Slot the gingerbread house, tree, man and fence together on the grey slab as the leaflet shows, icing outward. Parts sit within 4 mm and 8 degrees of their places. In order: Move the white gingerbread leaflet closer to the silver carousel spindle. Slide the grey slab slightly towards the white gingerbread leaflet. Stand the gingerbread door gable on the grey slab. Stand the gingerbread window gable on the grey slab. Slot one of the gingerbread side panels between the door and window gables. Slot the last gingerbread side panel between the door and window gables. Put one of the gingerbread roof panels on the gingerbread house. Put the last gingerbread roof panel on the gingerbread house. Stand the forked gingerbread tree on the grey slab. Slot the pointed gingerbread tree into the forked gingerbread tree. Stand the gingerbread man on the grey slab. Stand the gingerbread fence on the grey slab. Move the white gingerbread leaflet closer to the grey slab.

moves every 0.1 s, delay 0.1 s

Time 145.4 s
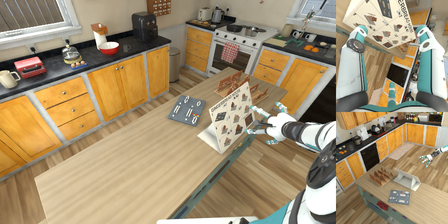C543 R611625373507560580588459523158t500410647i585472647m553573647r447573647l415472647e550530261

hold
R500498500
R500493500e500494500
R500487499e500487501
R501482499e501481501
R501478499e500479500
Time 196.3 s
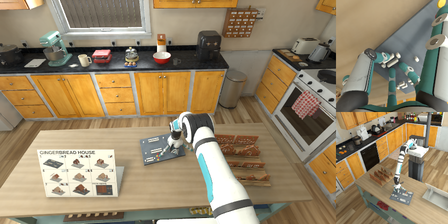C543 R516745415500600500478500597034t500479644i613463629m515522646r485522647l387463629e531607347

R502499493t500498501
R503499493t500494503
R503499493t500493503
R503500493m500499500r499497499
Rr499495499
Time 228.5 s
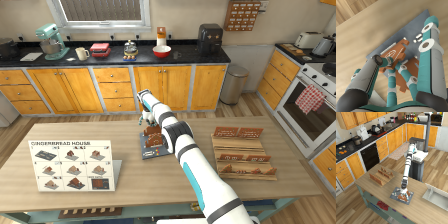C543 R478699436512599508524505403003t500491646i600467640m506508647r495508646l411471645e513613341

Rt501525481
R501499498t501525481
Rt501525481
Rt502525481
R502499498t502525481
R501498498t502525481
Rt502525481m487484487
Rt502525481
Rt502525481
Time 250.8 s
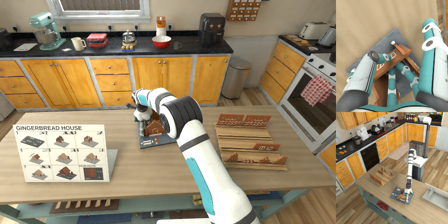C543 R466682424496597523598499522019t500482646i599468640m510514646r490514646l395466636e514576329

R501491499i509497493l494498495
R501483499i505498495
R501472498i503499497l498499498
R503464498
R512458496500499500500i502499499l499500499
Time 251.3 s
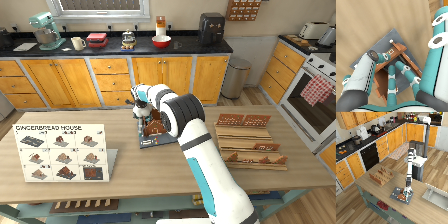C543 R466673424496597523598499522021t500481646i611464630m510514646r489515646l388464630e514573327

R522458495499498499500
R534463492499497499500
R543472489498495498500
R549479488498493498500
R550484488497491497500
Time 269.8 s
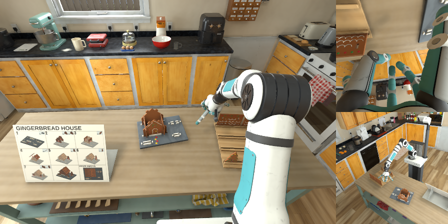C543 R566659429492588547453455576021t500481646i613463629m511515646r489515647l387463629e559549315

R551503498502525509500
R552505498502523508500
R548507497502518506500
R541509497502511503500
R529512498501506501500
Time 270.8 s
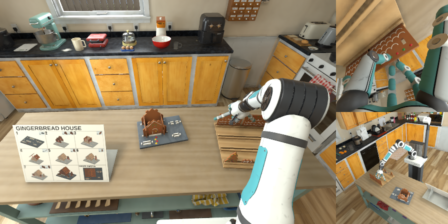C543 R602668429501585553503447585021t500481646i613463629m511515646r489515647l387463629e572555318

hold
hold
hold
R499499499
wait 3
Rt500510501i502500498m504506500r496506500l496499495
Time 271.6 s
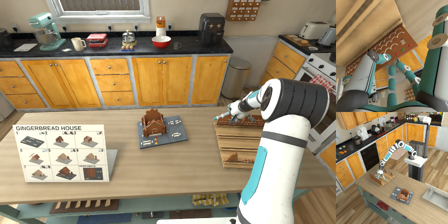C543 R602668429501585553503447585021t500481646i613463629m511515646r489515647l387463629e572555319

hold
Ri501500498m504506499r496506499l496499495
Rt500503499i499500500m504506499r496506499l495498495
Ri498500501m505507499r495506499
Rm506508501r494508501
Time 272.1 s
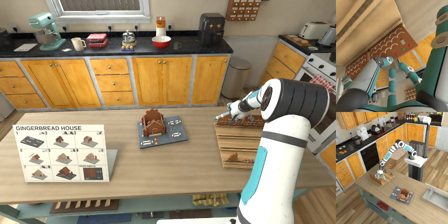C543 R602668429501585553503447585026t500491647i613464629m516522645r484523646l385463627e572555319

Rm507509501r493509501l498499497
Rm507509501r493509501
Rl498500498
Rl496499496
hold
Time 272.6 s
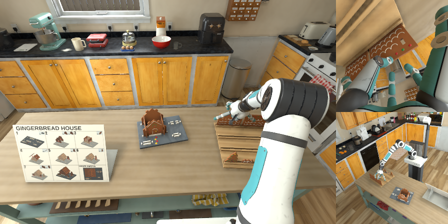C543 R602668429501585553503447585046t500492647i612464629m525534646r475534647l384462626e572555319

Rl499500499
R500500499l501500501
R500506498
R501512497501500500500
R501516497l501500501
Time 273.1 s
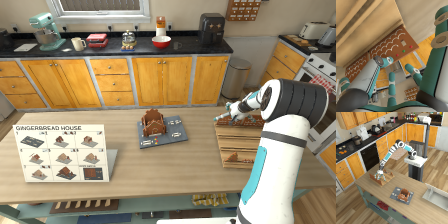C543 R602670429501585553503447585047t500492647i612464629m525535646r475535647l382462624e572555319

R500516498
R500513500
R500509500
R500505500
R500502500
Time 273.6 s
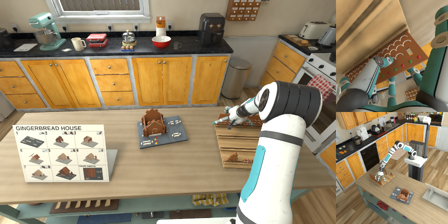C543 R602677429501585553503447585047t500492647i612464629m525535646r475535647l383462625e573559322

hold
hold
hold
Rt500520485m496495502r504495502
Rt500524480
Rm496495502r504495502
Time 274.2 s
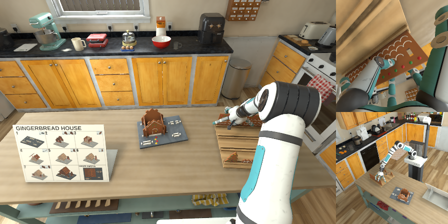C543 R602678429501585553503447584041t500503639i612464629m524533648r476533648l383462625e574559322

Rm496494501r504494501
Rt500502498m496494501r504494501
Rm496494501r505493500
Rm495493500r506493500
Rt500499503m495493500r506492500
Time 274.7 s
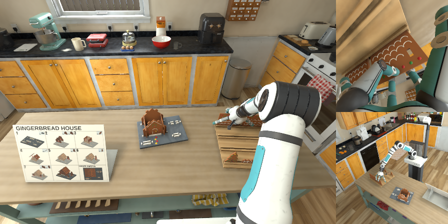C543 R602678429501584553503447584037t500515627i612464629m519526650r481526650l383462625e574559322

Rt500499505m494492499r506491499
Rt500499504m494491498r506490497
Rt500498504
Rt500497504
R500501500t500496504
R500494499
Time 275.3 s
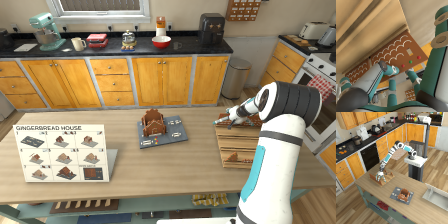C543 R602677429502584553503447584035t500514631i612464629m517526652r483525651l383462625e574559323

R499485499
R494475499500501500500t500505492
R487468498500502500500t500507490m497494498
R477465497499503501500m498494498r503493497
R469466497497505503500t500505493r502494498
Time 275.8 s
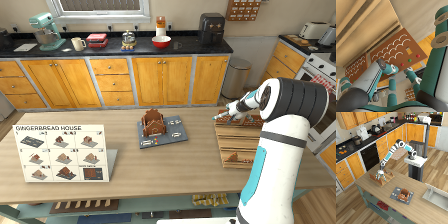C543 R598666429502585553505447585029t500512630i611464629m516523651r485523651l383462625e570554318

R464469497496507503500t500504495
R462473498495508504500t500503496m499495498
R460476498494510505500
R459477498494512506500
R456477498493513506500
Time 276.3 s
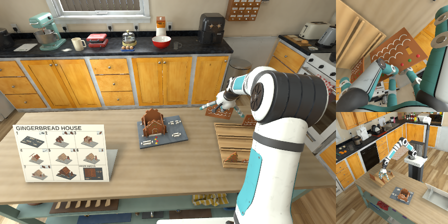C543 R577651427504589545522456587029t500512629i611464629m516523651r485523651l383462625e560546311

R453478497492513507500
R451480498492514507500
R451481498493514507500
R451483498493514507500
R451484497492514508500
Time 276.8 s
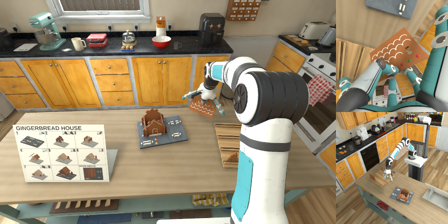C543 R551640426503595531549472583029t500512629i611464629m516523651r485523651l383462625e551545310

R451486498492514508500
R450487498492514507500
R450488497492514507500
R450490497492514507500
R450492498493514507500
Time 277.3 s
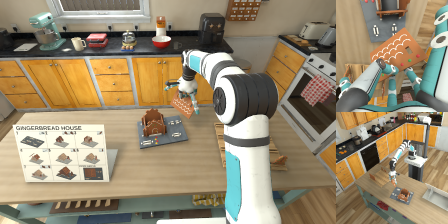C543 R523633424497599516572491569029t500512629i611464629m516523651r485523651l383462625e543549315

R450494498493514508500
R449497497492514508500
R450500498492513507500
R450504498493513507500
R451508498493514507500
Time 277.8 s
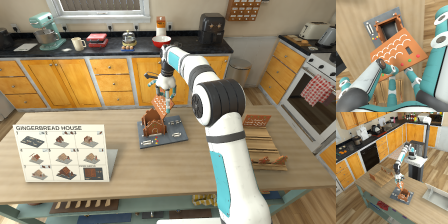C543 R494632422487599503588510547029t500512629i611464629m516523651r485523651l383462625e533557322

R453514498493513507500
R457522498494511507500
R465531499495509505500
R475537499497507504500
R487537500498504503500
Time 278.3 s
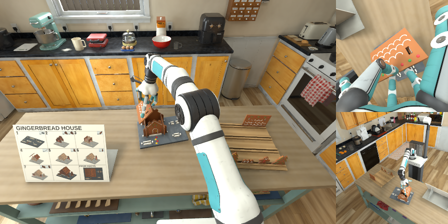C543 R470645421477597495594523525029t500512629i611464629m516523651r485522651l383462625e524570330

R496532499499502502500
R503524500
R506516500
R505507500
R503501499
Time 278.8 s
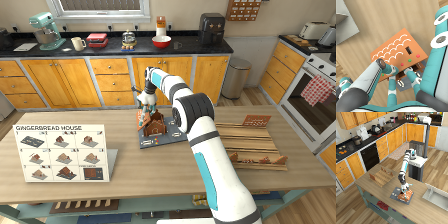C543 R469660422475597494594526522029t500512629i611464629m516523651r485523651l383462625e522576333

hold
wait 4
R502499499
R503498499
hold
hold
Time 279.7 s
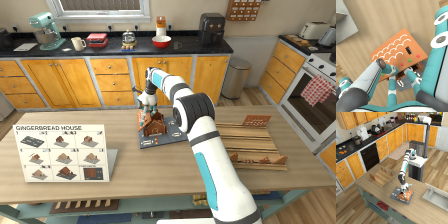C543 R470660422475597494594526522029t500512629i611464629m516523651r485523651l383462625e523576333

R501499498
hold
R500500498501500499500
R500501497501500498500
R501501497501500498500
R503501499
R504501500
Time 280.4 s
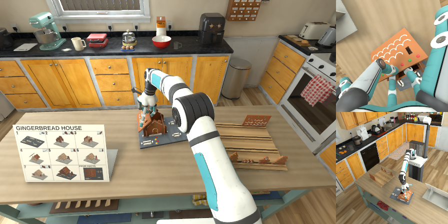C543 R470661421477597495595523522029t500512629i611464629m516523651r485523651l383462625e522575332

R505502500
R504502499
R504502499
R505501499
R505502500
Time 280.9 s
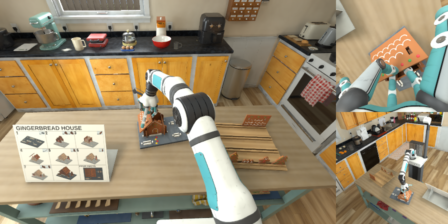C543 R471662422477597496595523522029t500512629i611464629m516523651r485523651l383462625e523575333

R504502500
R504502500
R505502499
R505501499
R503500500
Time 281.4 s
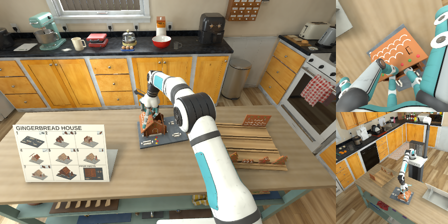C543 R473664422477597496595523522029t500512629i611464629m516523651r485523651l383462625e523575333

hold
hold
hold
Rt500484514m505507500r495507500
Rt500474518m504506499r496506499
Rt500473518m504506499r496506499
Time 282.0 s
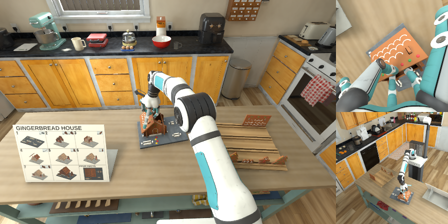C543 R474665422477597496595523522028t500510631i611464629m516523650r484523650l383462625e523576333

Rt500487508m504506499r496505499
Rt500501501m504505499r495505499
Rt500506498m505505498r495505498
Rt500506498m505505498r495505498
Rr496505498
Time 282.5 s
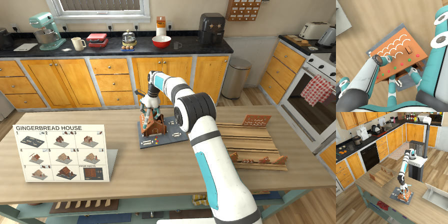C543 R474665422477597496595523522044t500489647i611464629m523532649r477532648l383462625e523576333

Rm502503499
hold
hold
hold
R501498498
R501497498
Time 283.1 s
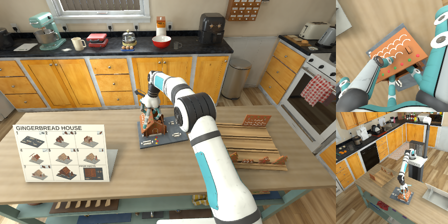C543 R474665422477597496595523522049t500492646i611464629m526536647r474536647l383462625e523576333

R503495499
R506493500
R509489501
R511486501
R509481501
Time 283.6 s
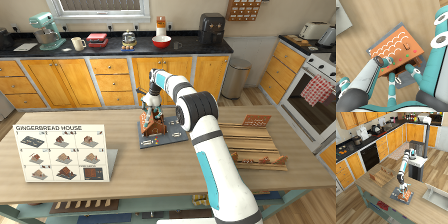C543 R476661423477597496595523522049t500492646i611464629m526536647r474536647l383462625e525574333

R507477500
R505475500
R505477499
R504485499
hold
